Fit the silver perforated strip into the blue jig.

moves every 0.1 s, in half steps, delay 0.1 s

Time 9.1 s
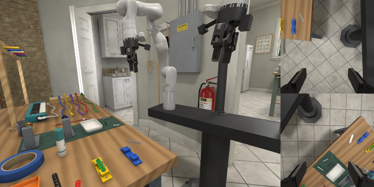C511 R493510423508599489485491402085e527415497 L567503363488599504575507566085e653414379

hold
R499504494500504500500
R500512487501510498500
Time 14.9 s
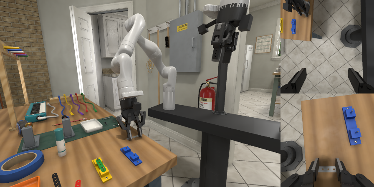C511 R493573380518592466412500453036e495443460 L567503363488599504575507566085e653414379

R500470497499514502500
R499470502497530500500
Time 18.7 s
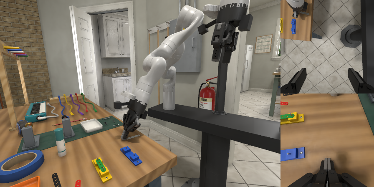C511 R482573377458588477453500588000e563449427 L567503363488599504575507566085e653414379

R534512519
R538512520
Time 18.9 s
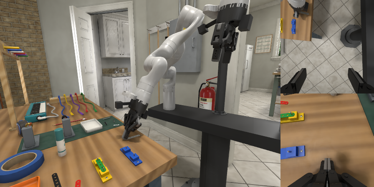C511 R484573378458588477453501588000e564448428 L567503363488599504575507566085e653414379

R536512518
R527510514
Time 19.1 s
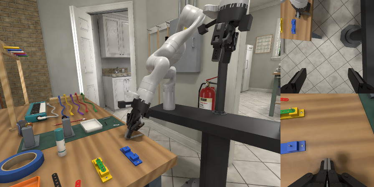C511 R487573379458588477453500588000e567447429 L567503363488599504575507566085e653414379

R523510513
R519510512
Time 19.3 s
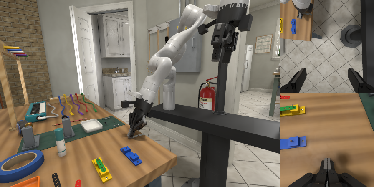C511 R489573381458588477453500588000e569446430 L567503363488599504575507566085e653414379

R514502508
R506488505
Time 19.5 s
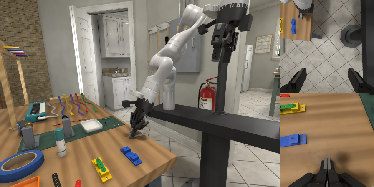C511 R491573381458588478453500588000e570446430 L567503363488599504575507566085e653414379

R502478501502500497520
R503476502
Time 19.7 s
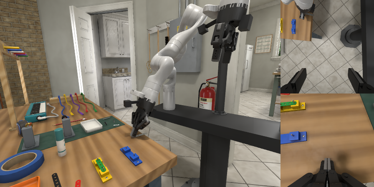C511 R491572382459588478453500588000e570446431 L567503363488599504575507566085e653414379

R521486512500498500500
R536490523498500503500
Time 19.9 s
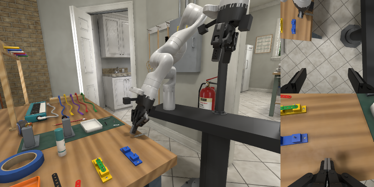C511 R492570382459589479453500588000e571444432 L567503363488599504575507566085e653414379

R545496527499500504500
R545502527499500504500
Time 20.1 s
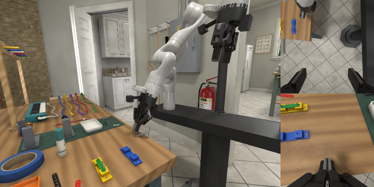C511 R495568384459588478453500588006e574442435 L567503363488599504575507566085e653414379

R534504522
R522508514499500502500
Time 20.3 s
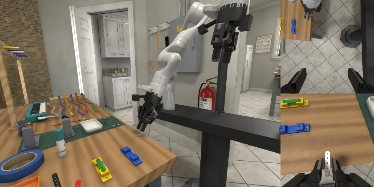C511 R501569388457587477453500588020e580441438 L567503363488599504575507566085e653414379

R512508507499500502500
hold
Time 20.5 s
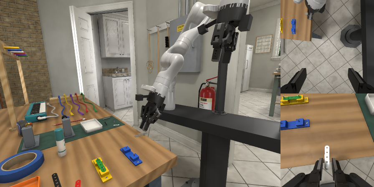C511 R503569389457587476453500588020e581441438 L567503363488599504575507566085e653414379

hold
hold
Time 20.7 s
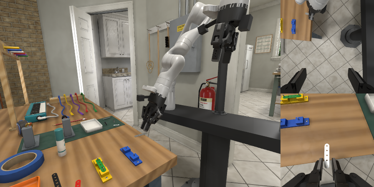C511 R504570389456587476453500588020e581441438 L567503363488599504575507566085e653414379

hold
R500506500
R501510498
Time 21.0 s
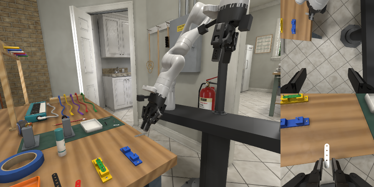C511 R504570389456587476453500588020e581442438 L567503363488599504575507566085e653414379

R500514500
R498514499
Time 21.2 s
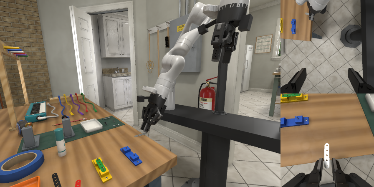C511 R504571389456587477453500588020e581442438 L567503363488599504575507566085e653414379

R499516502
R500510500500500500488
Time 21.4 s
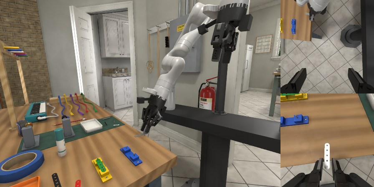C511 R504573389456587477453500588020e580443436 L567503363488599504575507566085e653414379

hold
hold
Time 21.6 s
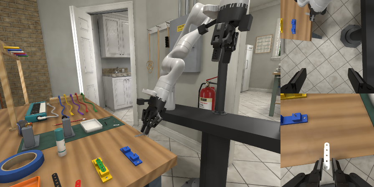C511 R503574389456587477453500588020e580443436 L567503363488599504575507566085e653414379

hold
hold
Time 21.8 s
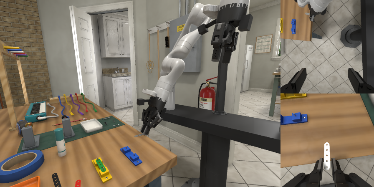C511 R503574389456587477453500588012e580443436 L567503363488599504575507566085e653414379

hold
hold
R500490500
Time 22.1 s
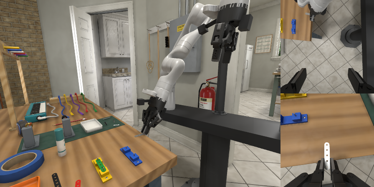C511 R504574389456587477453500588012e580443436 L567503363488599504575507566085e653414379

R498480496500496500500
R493472492500480500500
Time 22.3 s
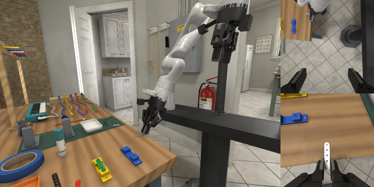C511 R504572389456587476453500588012e580442437 L567503363488599504575507566085e653414379

R486470489501464498500
R486474486501456498500
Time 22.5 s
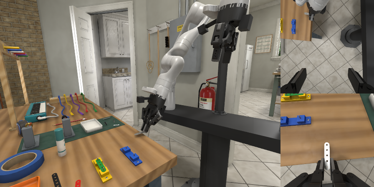C511 R503570388458587474447500585012e577440439 L567503363488599504575507566085e653414379

R488480483500454497500
R488484483500456497500
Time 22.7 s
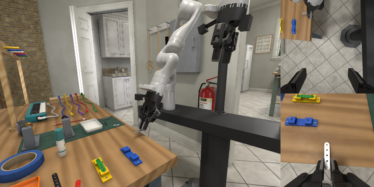C511 R501567387463587468434499575012e564433443 L567503363488599504575507566085e653414379

R486484482500456497500
R488486480500456497500
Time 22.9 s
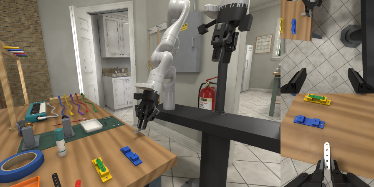C511 R500566385469588463422499563012e551429448 L567503363487599504575507566085e653414380

R486490479500456497500
R486492476500454497500
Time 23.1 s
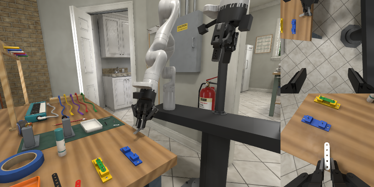C511 R498564382477588458411499546012e533428454 L567503363487599504575507566085e653414380

R484494472500452497500
R482494471501448496500
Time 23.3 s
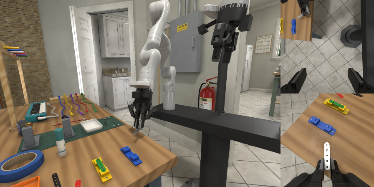C511 R497564380483588456406499534012e528428457 L567503363487599504575507566085e653414380

R480494467501446496500
R480496464501446498500e400542521
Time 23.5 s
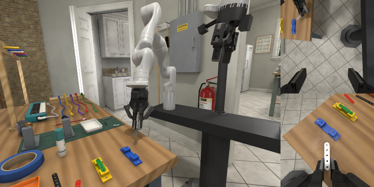C511 R495563377492588454401499515012e516430461 L567503363487599504575507566085e653414380

R481500460501446498500e412552505
R483502456502446497500e418560494
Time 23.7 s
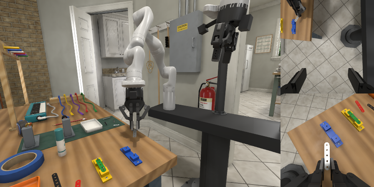C511 R493562373502589454400499494012e505434463 L567503363487599504575507566085e653414380

R481504452502448497500e425568482
R484508449501450498500e438574469
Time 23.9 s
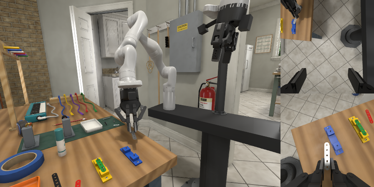C511 R491562368511589456403499474012e497440462 L567503363487599504575507566085e653414380

R484512452501458498500e454572461
R488514457501468498500
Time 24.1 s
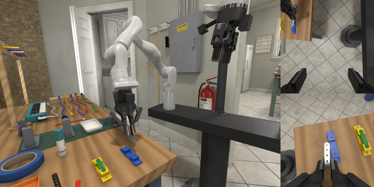C511 R489563362521589460412500452012e488452457 L567503363487599504575507566085e653414380

R493514467500480500500
R500514477
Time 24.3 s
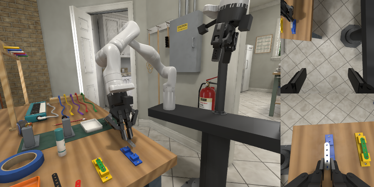C511 R487564358525589463417500445012e486455455 L567503363488599504575507566085e653414380

R499510489
hold
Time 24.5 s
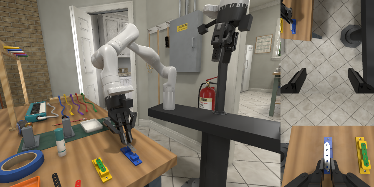C511 R487566355526589464419500442012e486459452 L567503363488599504575507566085e653414379

R500502500
hold
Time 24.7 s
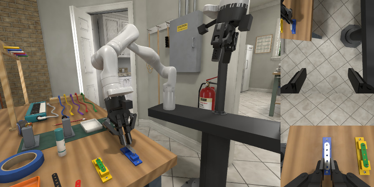C511 R487566355526589464419500442012e486459452 L567503363488599504575507566085e653414379

hold
R500500500
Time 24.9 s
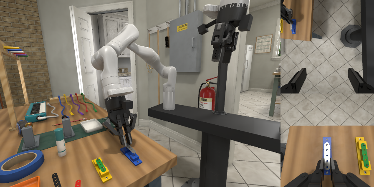C511 R487566355526589463419500442012e486459452 L567503363488599504575507566085e653414379

R503502500500504500500
R503506500
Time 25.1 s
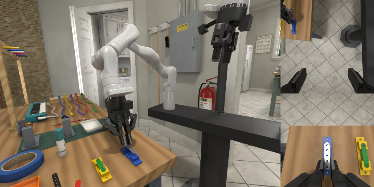C511 R487566355526589463418500442012e486459452 L567503363488599504575507566085e653414379

R501508498
R500508500
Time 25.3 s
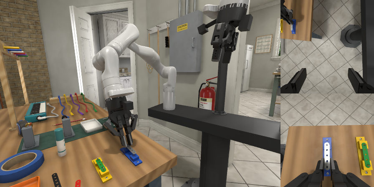C511 R488567355525589463418500443012e486459452 L567503363488599504575507566085e653414379

R500508500
R500506500
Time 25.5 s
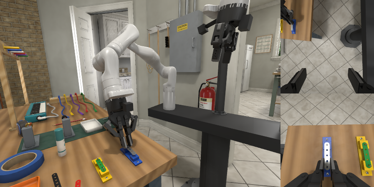C511 R488568355525589463418500443012e486459452 L567503363488599504575507566085e653414379

R500506500
R500506500
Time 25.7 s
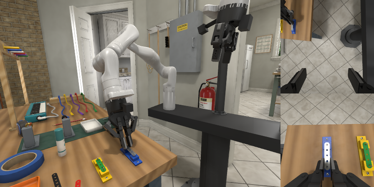C511 R487568355525589463418500443012e486460452 L567503363488599504575507566085e653414379

R500506500
hold
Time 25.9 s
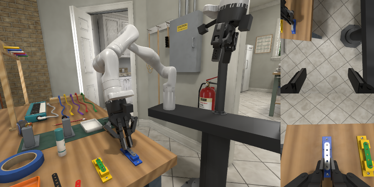C511 R487569355525589463418500443012e485460451 L567503363488599504575507566085e653414379

hold
R502502501500500500510
R502502501500500500508
hold
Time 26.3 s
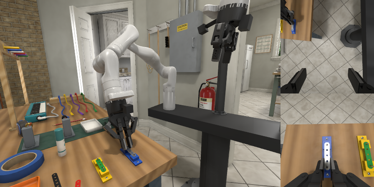C511 R487569355525589463418500443012e485460451 L567503363488599504575507566085e653414379

hold
hold
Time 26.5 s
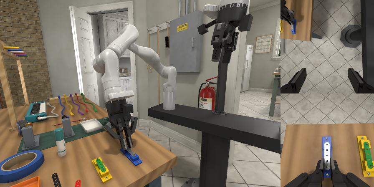C511 R487569355525589463418500443013e485460451 L567503363488599504575507566085e653414379

hold
R498498499
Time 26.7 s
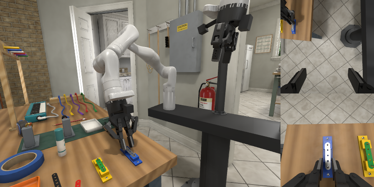C511 R488569355526589463418500443020e485460451 L567503363488599504575507566085e653414379

R498490499
R497476500500500500525
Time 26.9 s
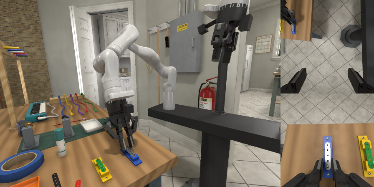C511 R488569355526589463418500443020e485460451 L567503363488599504575507566085e653414379

R495454503
R491440508
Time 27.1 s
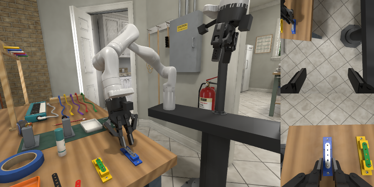C511 R488566355526589463418500443020e486459452 L567503363488599504575507566085e653414379

R490436513
R490444515
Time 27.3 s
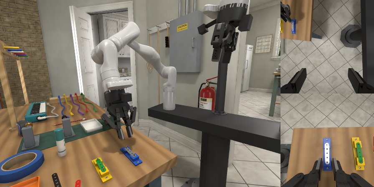C511 R486559357525589463418500443029e487455454 L567503363488599504575507566085e653414379

R490458513
R493474509
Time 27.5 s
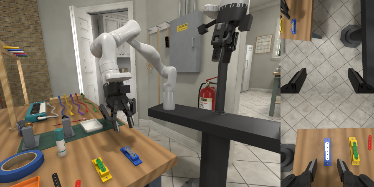C511 R485553358525589463418500443045e488452457 L567503363488599504575507566085e653414379

R498490506
hold
